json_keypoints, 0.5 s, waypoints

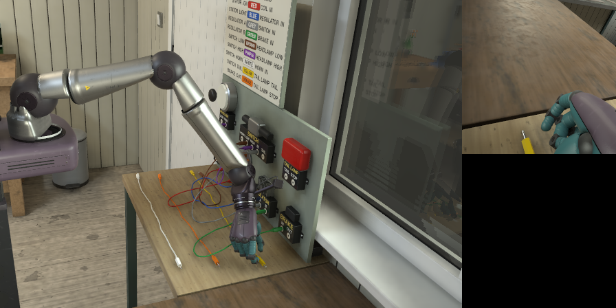R 531 -418 17, 26 -26 -93, -70 -71 0, 21, tips 17 22 106, 17 72 108, 7 43 74, -10 40 66, -21 39 60. Base. Camera -85 -1220 742, 49 78 -39, 86 -50 7
{"arm": {"points": [499.8, -386.7, 128.8, 545.8, -403.6, 17.4, 517.1, -432.6, 17.4], "thumb": [17.0, 21.7, 106.1], "index": [16.6, 71.8, 107.8], "middle": [6.6, 43.3, 74.1], "ring": [-9.8, 39.8, 65.7], "little": [-21.5, 38.9, 59.7]}, "base": [0.0, 0.0, 0.000]}

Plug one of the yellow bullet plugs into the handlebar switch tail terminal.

{"arm": {"points": [503.5, -388.0, 106.6, 549.9, -404.8, -4.7, 521.3, -434.1, -4.7], "thumb": [16.9, 21.5, 106.1], "index": [16.6, 72.2, 107.7], "middle": [6.6, 43.6, 73.5], "little": [-21.4, 38.8, 59.6]}, "base": [0.1, 0.2, 0.000]}
